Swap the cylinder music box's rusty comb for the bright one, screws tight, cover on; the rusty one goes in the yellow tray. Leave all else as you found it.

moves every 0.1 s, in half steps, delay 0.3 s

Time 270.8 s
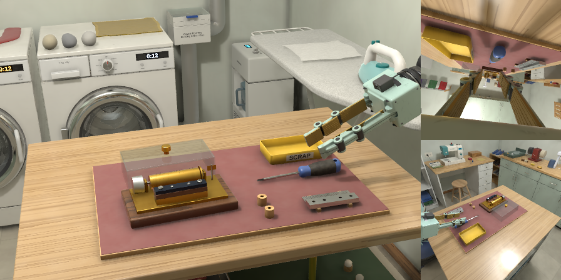C525 R564638550410538477525502403054e640488559

hold
hold
R500500500
hold
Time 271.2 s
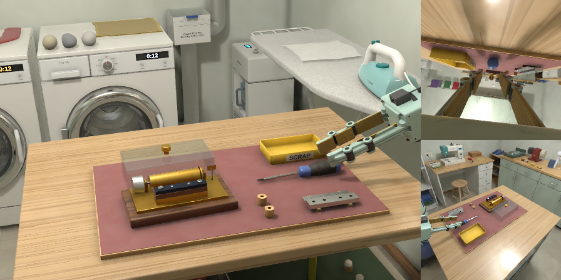C525 R566642550409537481521500402054e644494563

hold
R492510499
R486522497
R482530497
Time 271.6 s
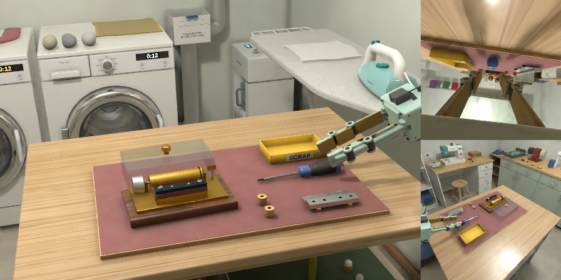C525 R566642550409537480521500402054e643493562

R482532497500498500500
R486528497
R490522498
R496510497
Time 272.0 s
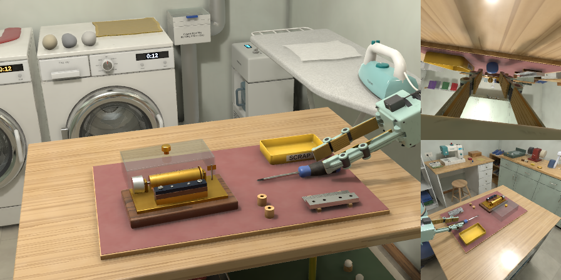C525 R563648549409537479522500402054e640499565

R498504500
hold
R500500500500500498460
R500500500500500498460
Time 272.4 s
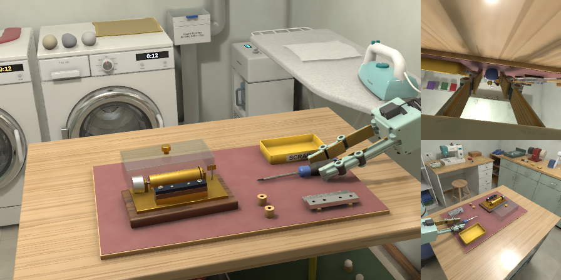C525 R562651549409537479522500403054e638502567

R500500500500500500460
R500500500500500500460
R500500500500500500460
hold
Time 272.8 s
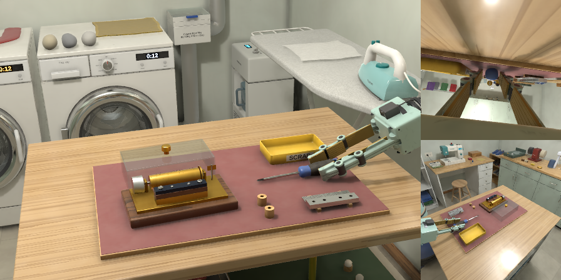C525 R562651549410538479522500403041e638501567

hold
hold
R500484500
R500464500
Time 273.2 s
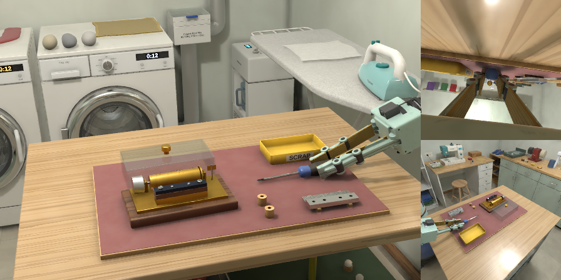C525 R562651549410538479522500403032e638501567

R500440500
R493426503496496499500
R475430514484484497500
R455448524475472493500
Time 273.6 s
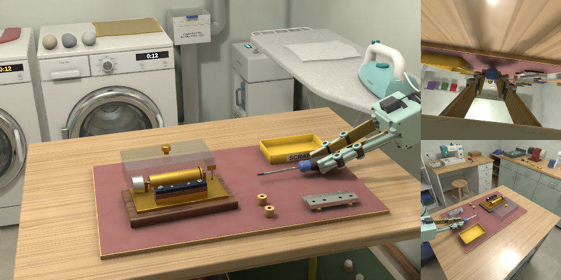C525 R562644549410538480522500402032e638494562

R438468529470464486500
R430478527469466480500
R422478524473468472500
R417474521475470469500
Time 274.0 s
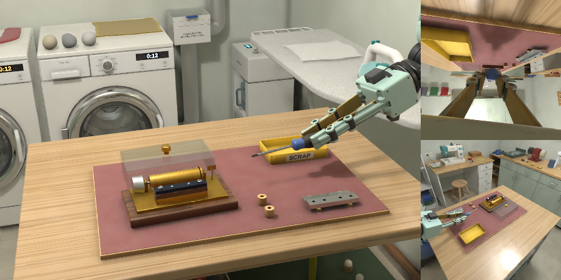C525 R554632553419540457539482410032e628485555

R406466515483470460500
R397460509486470455500
R392452498493474450500
R392452490501478449500
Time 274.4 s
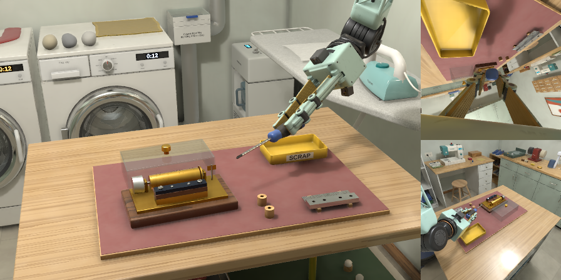C525 R536626558445548431552454427032e605489552

R394448478509482451500
R396450470513486452500
R400448459519490453500
R402450449527492454500
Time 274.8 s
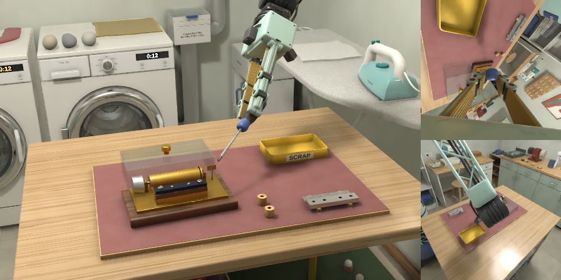C525 R514615557482563424542436436032e578490541

R408450440532494459500
R413452433536498462500
R421456424541502467500
R424458417546504470500
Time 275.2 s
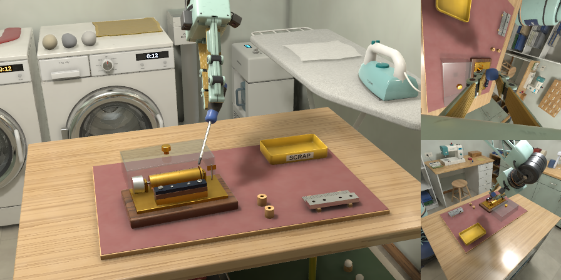C525 R491603545514579440522439424032e557488522

R431464410549508477500
R438470407550510483500
R452476408549512489500
R459484413546514494500
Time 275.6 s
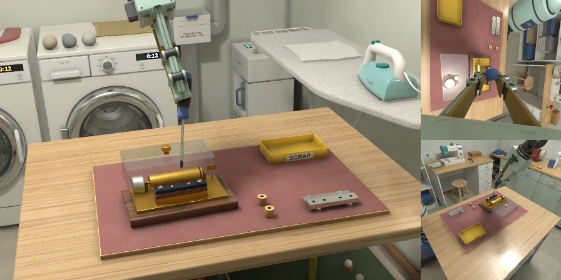C525 R477595530529589465508461408032e544480497

R471498429537512499500
R481514452526508503500
R491526474512504502500
R498530491502502500500
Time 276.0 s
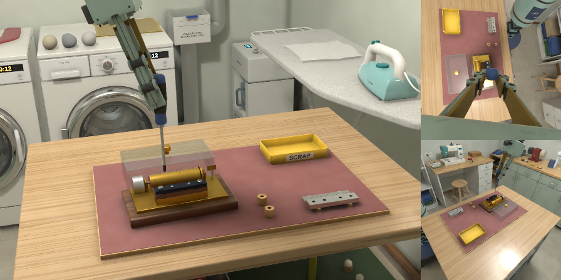C525 R468592512533594494498494400032e540470473

R500522502
R502510502
hold
hold
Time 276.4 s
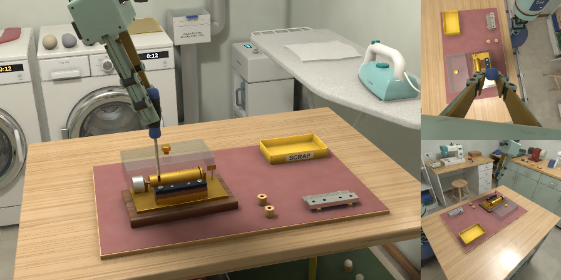C525 R466598509533594498496500400032e539470470

hold
hold
R500504498
R498508498
R498510500500498500500
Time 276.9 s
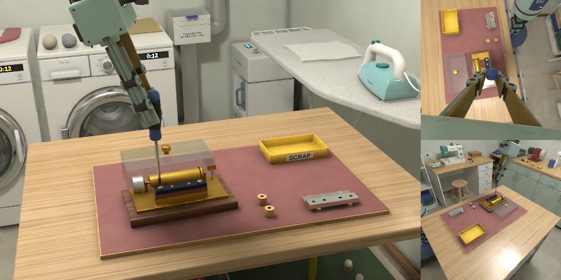C525 R467598509533594498496500400032e539470470

R500510500500494500500
R500508498500492500500
R498508498500488502500
R500508498500484502500
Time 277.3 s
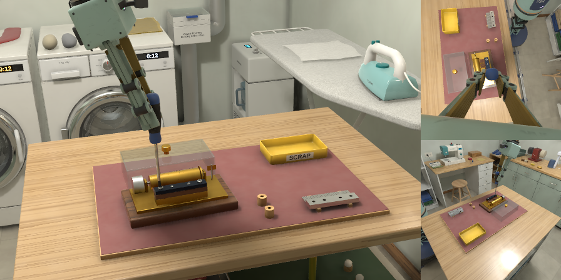C525 R467600509533594499498500400032e538470470

R500506498500480502500
R501506496500476502500
R501506496500474500500
R501506496500462500500
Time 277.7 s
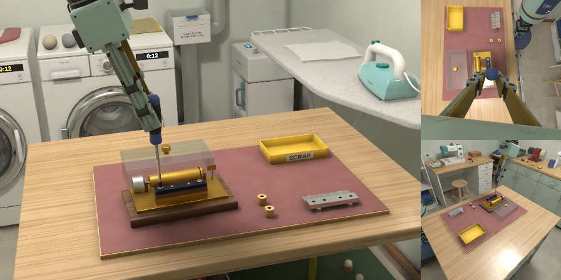C525 R467600508533594503509500400032e538469468

R501508496498448502500
R503508494500432502500
R505506493498422500500
R505506493498418500500
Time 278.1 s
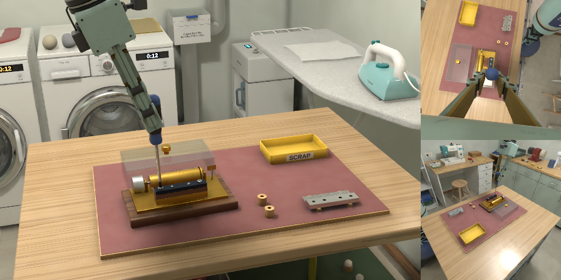C525 R467600507531594512537500407032e540466463

R507506495496418497500
R509506498496418497500
R509506498497418495500
R508506500497418495500
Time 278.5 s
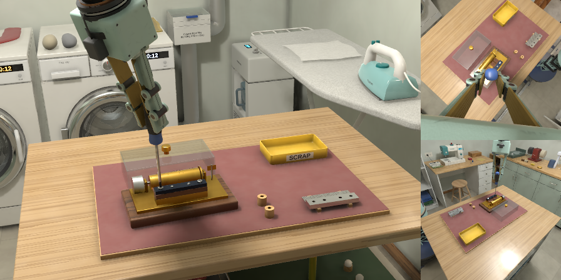C525 R468600506517594529583502444032e549456454

R508506500497420493500
R508506501497424493500
R509506504499428494500
R509504504499434496500
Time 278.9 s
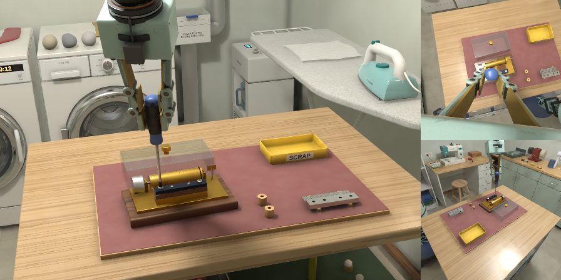C525 R469600506497594534600502503032e560447451

R507504505499440494500
R505504505499446494500
R503504505501450494500
R503504505503454496500
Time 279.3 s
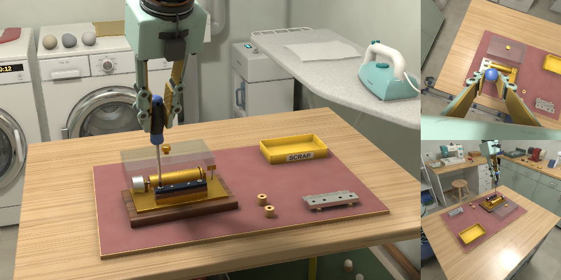C525 R471600506481594528585502552032e570442453

R503504505503456496500
R503504505503458496500
R503504505503460496500
R501504504503462496500
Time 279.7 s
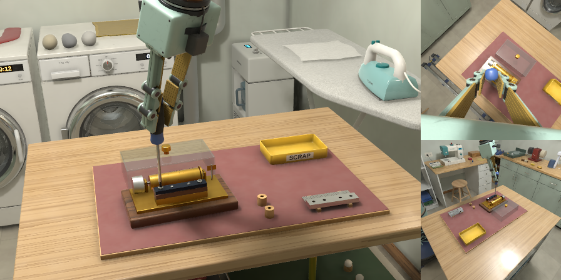C525 R471600507472594519561502579032e574440457

R501504504503462494500
R501504504503462496500
R501504504505462497500
R501504504505460497500
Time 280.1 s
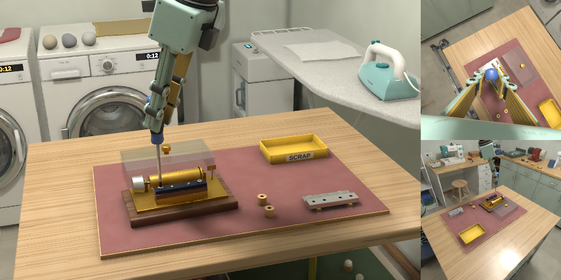C525 R472600508468594510535502594032e576440461

R501504506505456497500
R501504506502454498500
R499504506504450499500
R499504506504444499500
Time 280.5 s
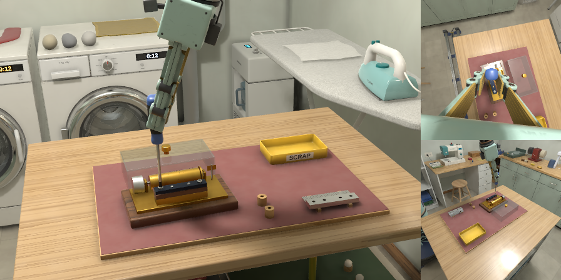C525 R472600508467594500504501600032e577441466

R497504506504436499500
R497504507504430499500
R495504505504426501500
R493504505506422503500
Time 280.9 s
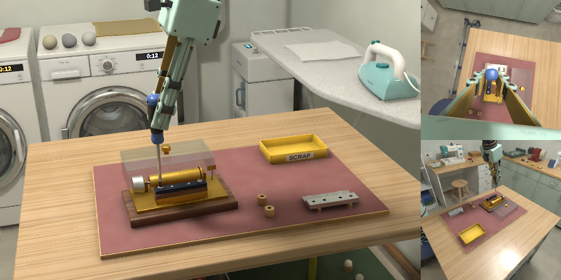C525 R472600510470594486462502592032e574445473

R491504504504418503500
R489504502504418503500
R490504500504418503500
R490504498503420505500
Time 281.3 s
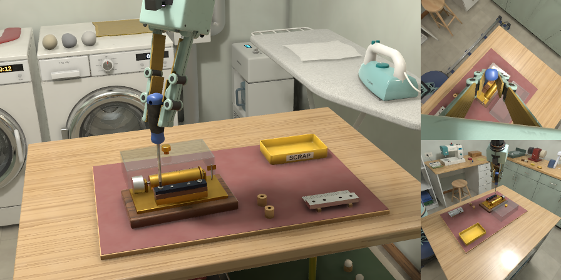C525 R471600511483594471417502555032e566453481

R490504498501420504500
R490504498501418504500
R491504494501418504500
R491504492501418504500
